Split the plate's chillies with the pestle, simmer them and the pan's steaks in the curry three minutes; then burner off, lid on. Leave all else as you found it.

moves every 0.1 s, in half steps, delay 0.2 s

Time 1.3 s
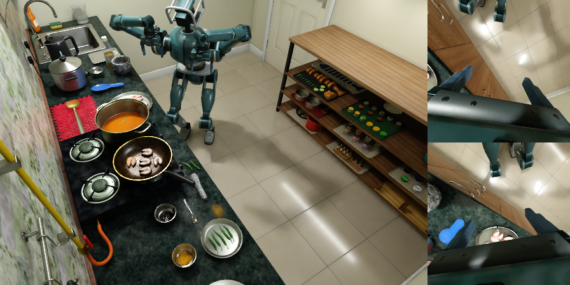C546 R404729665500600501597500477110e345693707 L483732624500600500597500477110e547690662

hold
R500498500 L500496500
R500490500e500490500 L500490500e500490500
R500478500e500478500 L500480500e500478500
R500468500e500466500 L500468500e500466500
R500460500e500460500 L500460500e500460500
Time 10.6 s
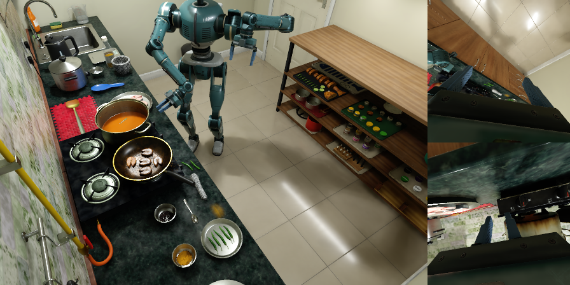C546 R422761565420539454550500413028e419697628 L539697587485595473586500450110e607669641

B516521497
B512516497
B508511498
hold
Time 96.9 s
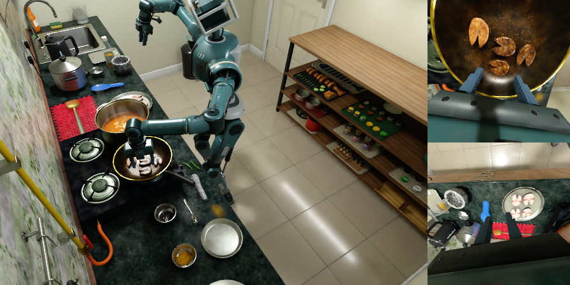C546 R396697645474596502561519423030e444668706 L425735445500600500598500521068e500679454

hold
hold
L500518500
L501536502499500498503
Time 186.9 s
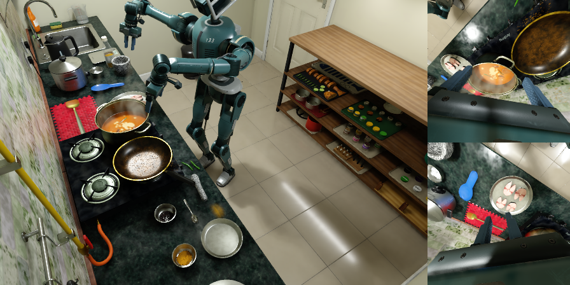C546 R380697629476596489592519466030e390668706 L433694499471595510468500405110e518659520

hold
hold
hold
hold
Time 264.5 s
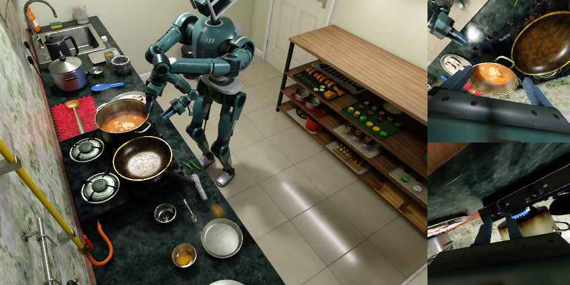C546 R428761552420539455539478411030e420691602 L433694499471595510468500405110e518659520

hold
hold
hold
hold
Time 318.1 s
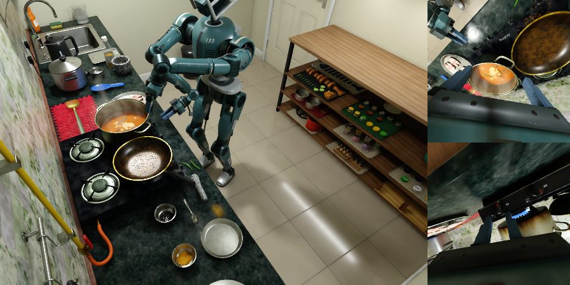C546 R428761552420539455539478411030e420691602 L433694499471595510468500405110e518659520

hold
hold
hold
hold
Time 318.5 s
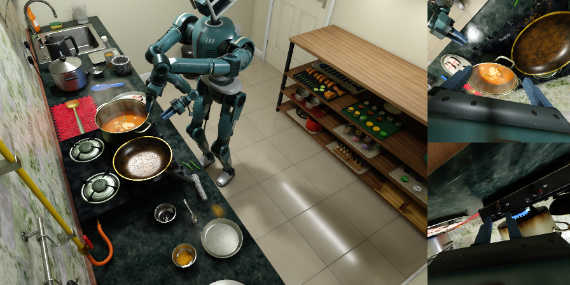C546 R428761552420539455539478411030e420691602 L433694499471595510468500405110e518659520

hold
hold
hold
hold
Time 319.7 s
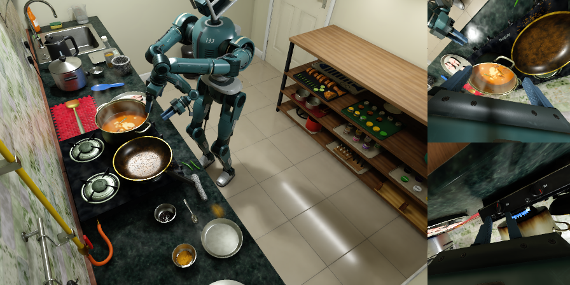C546 R428761552420539455539478411030e420691602 L433694499471595510468500405110e518659520

hold
hold
hold
hold
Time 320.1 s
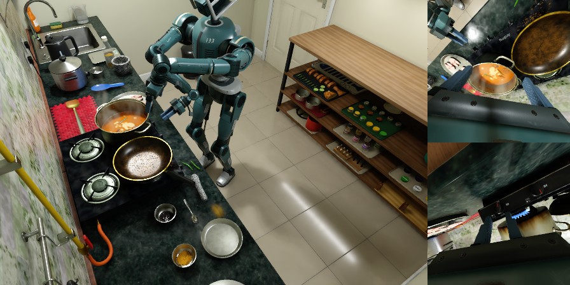C546 R428761552420539455539478411030e420691602 L433694499471595510468500405110e518659520

hold
hold
hold
hold
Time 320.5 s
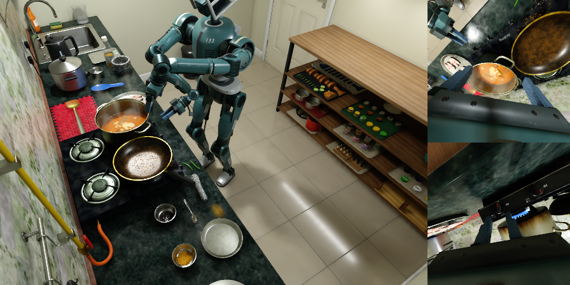C546 R428761552420539455539478411030e420691602 L433694499471595510468500405110e518659520

hold
hold
hold
hold
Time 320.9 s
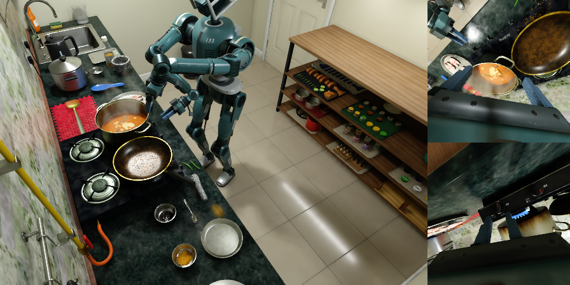C546 R428761552420539455539478411030e420691602 L433694499471595510468500405110e518659520

hold
hold
hold
hold
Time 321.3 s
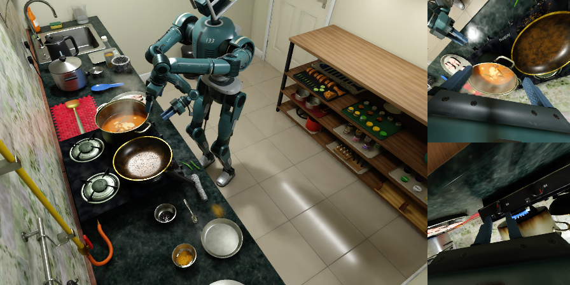C546 R428761552420539455539478411030e420691602 L433694499471595510468500405110e518659520

hold
hold
hold
hold
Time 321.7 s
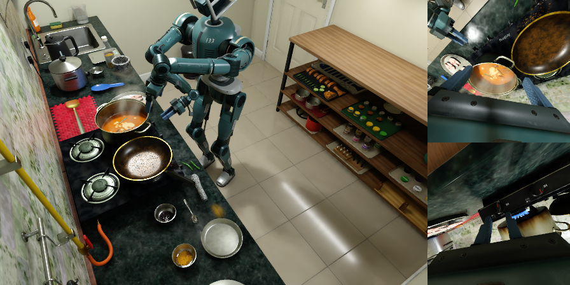C546 R428761552420539455539478411030e420691602 L433694499471595510468500405110e518659520

hold
hold
hold
hold
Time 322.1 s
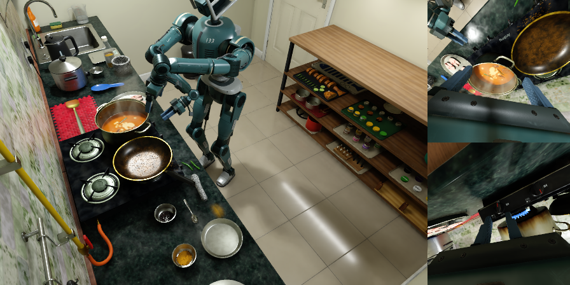C546 R428761552420539455539478411030e420691602 L433694499471595510468500405110e518659520

hold
hold
hold
hold
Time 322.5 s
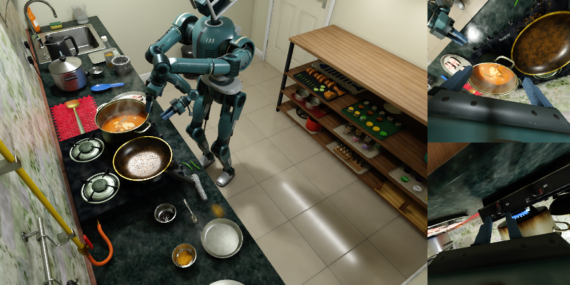C546 R428761552420539455539478411030e420691602 L433694499471595510468500405110e518659520

hold
hold
hold
hold
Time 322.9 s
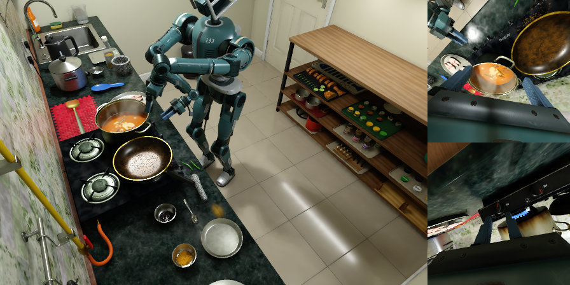C546 R428761552420539455539478411030e420691602 L433694499471595510468500405110e518659520

hold
hold
hold
hold
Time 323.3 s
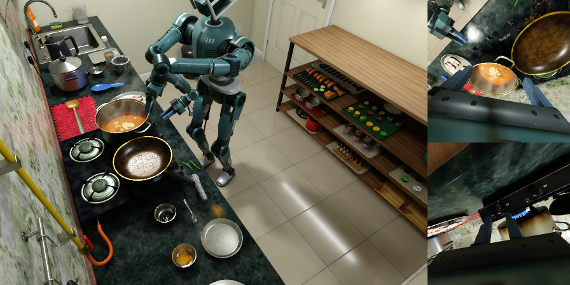C546 R428761552420539455539478411030e420691602 L433694499471595510468500405110e518659520

hold
hold
hold
hold
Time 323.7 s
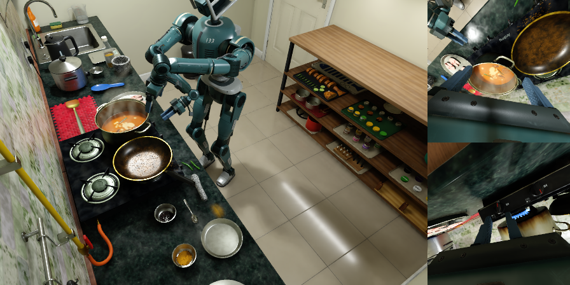C546 R428761552420539455539478411030e420691602 L433694499471595510468500405110e518659520

hold
hold
hold
hold
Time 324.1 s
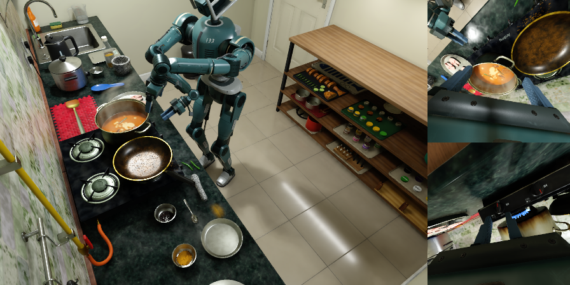C546 R428761552420539455539478411030e420691602 L433694499471595510468500405110e518659520

hold
hold
hold
hold
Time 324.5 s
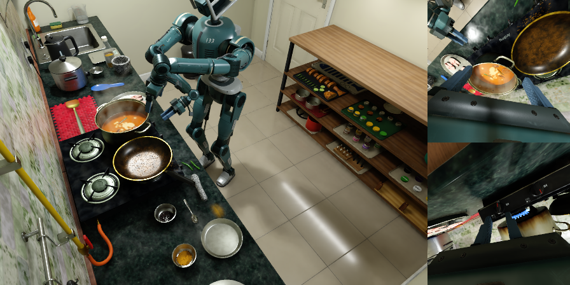C546 R428761552420539455539478411030e420691602 L433694499471595510468500405110e518659520

hold
hold
hold
hold
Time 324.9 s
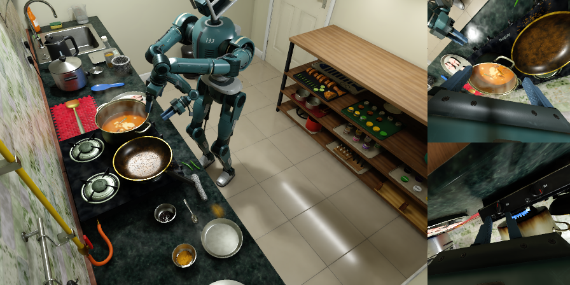C546 R428761552420539455539478411030e420691602 L433694499471595510468500405110e518659520

hold
hold
hold
hold
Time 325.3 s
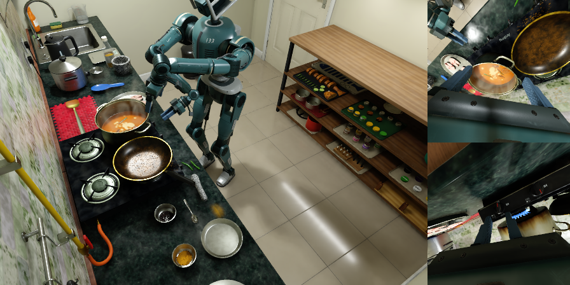C546 R428761552420539455539478411030e420691602 L433694499471595510468500405110e518659520

hold
hold
hold
hold
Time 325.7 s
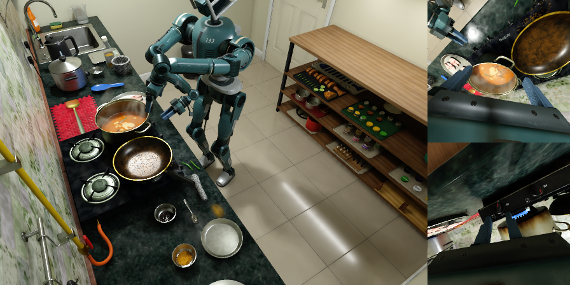C546 R428761552420539455539478411030e420691602 L433694499471595510468500405110e518659520

hold
hold
hold
hold
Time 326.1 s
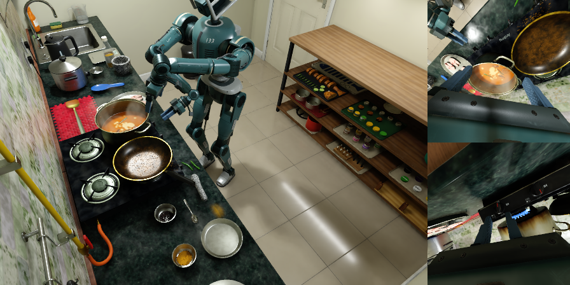C546 R428761552420539455539478411030e420691602 L433694499471595510468500405110e518659520

hold
hold
hold
hold
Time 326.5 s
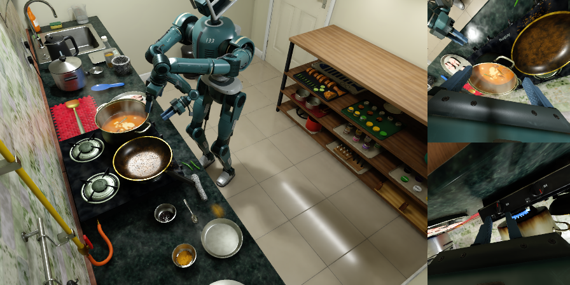C546 R428761552420539455539478411030e420691602 L433694499471595510468500405110e518659520

hold
hold
hold
hold
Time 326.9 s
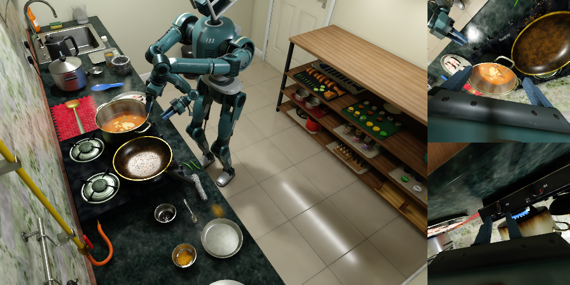C546 R428761552420539455539478411030e420691602 L433694499471595510468500405110e518659520

hold
hold
hold
hold
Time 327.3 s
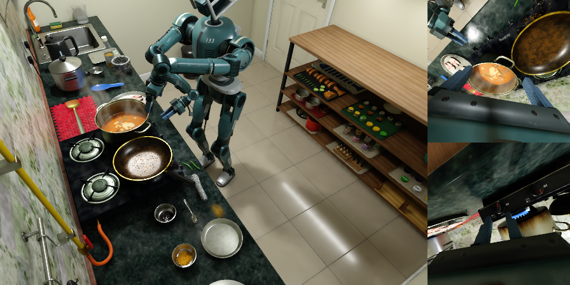C546 R428761552420539455539478411030e420691602 L433694499471595510468500405110e518659520

hold
hold
hold
hold
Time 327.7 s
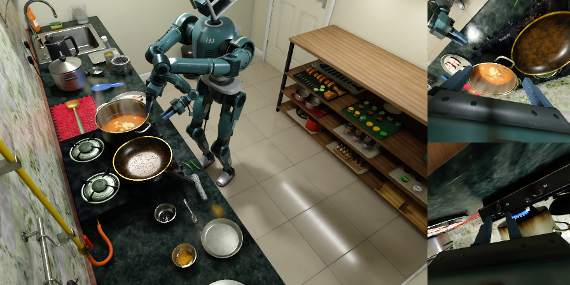C546 R428761552420539455539478411030e420691602 L433694499471595510468500405110e518659520

hold
hold
hold
hold
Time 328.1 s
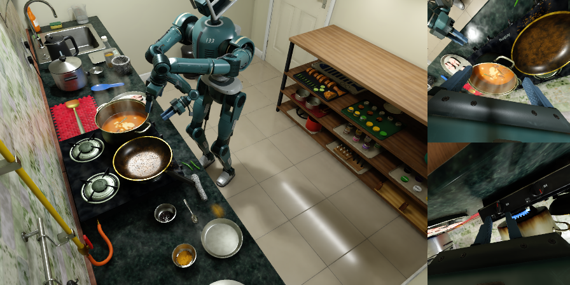C546 R428761552420539455539478411030e420691602 L433694499471595510468500405110e518659520

hold
hold
hold
hold
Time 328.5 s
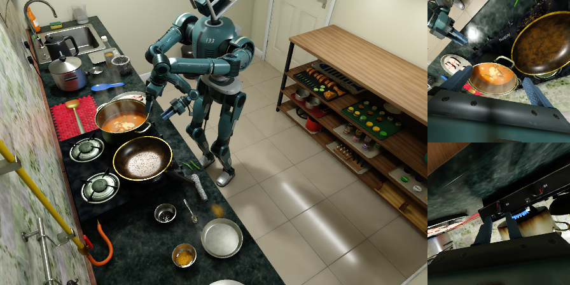C546 R428761552420539455539478411030e420691602 L433694499471595510468500405110e518659520

hold
hold
hold
hold
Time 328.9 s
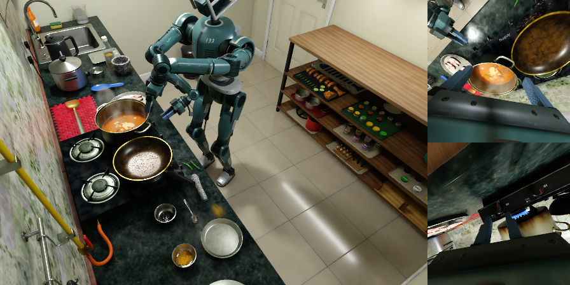C546 R428761552420539455539478411030e420691602 L433694499471595510468500405110e518659520

hold
hold
hold
hold
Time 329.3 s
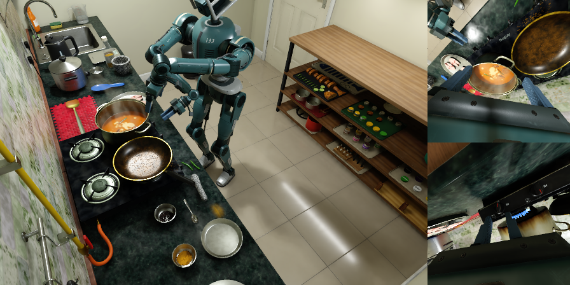C546 R428761552420539455539478411030e420691602 L433694499471595510468500405110e518659520

hold
hold
hold
hold
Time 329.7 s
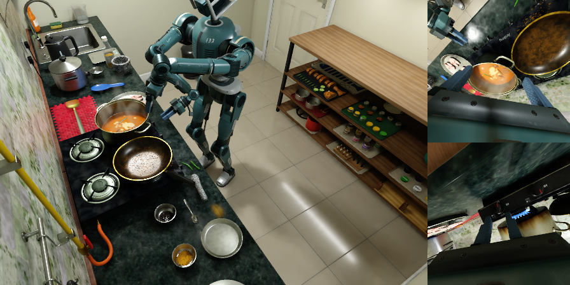C546 R428761552420539455539478411030e420691602 L433694499471595510468500405110e518659520

hold
hold
hold
hold
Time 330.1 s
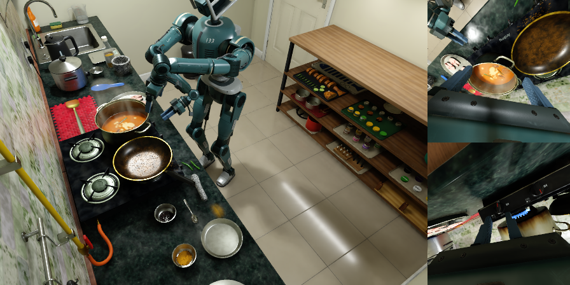C546 R428761552420539455539478411030e420691602 L433694499471595510468500405110e518659520

hold
hold
hold
hold
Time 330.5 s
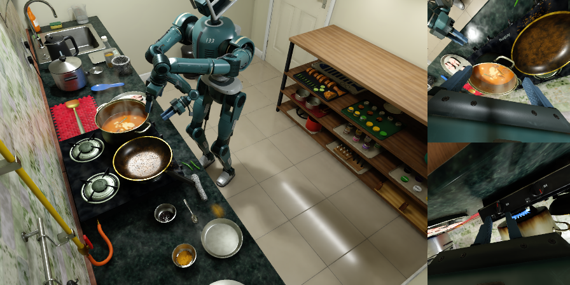C546 R428761552420539455539478411030e420691602 L433694499471595510468500405110e518659520

hold
hold
hold
hold
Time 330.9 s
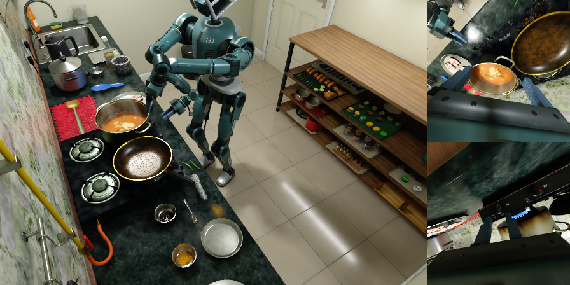C546 R428761552420539455539478411030e420691602 L433694499471595510468500405110e518659520

hold
hold
hold
hold
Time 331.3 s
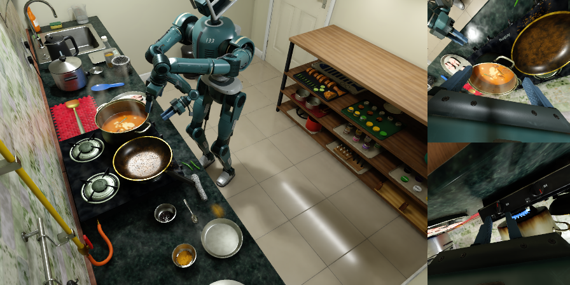C546 R428761552420539455539478411030e420691602 L433694499471595510468500405110e518659520

hold
hold
hold
hold
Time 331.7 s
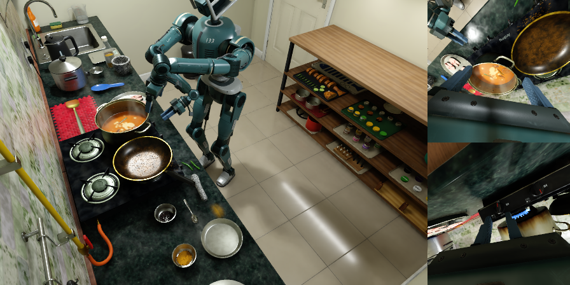C546 R428761552420539455539478411030e420691602 L433694499471595510468500405110e518659520

hold
hold
hold
hold
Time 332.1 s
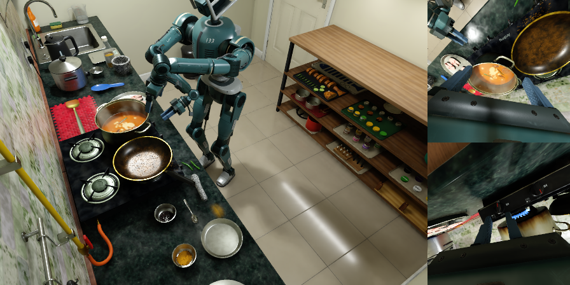C546 R428761552420539455539478411030e420691602 L433694499471595510468500405110e518659520

hold
hold
hold
hold
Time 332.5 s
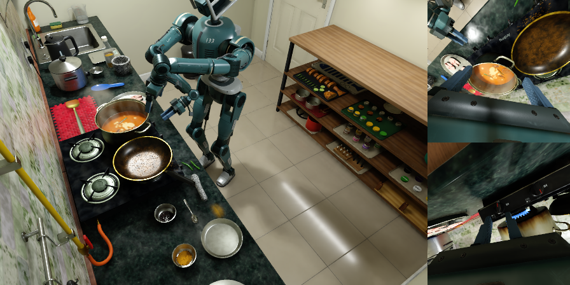C546 R428761552420539455539478411030e420691602 L433694499471595510468500405110e518659520

hold
hold
hold
hold
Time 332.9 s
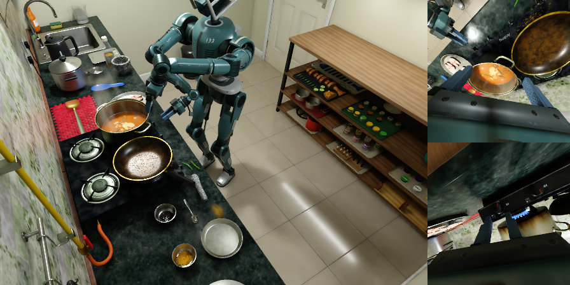C546 R428761552420539455539478411030e420691602 L433694499471595510468500405110e518659520

hold
hold
hold
hold
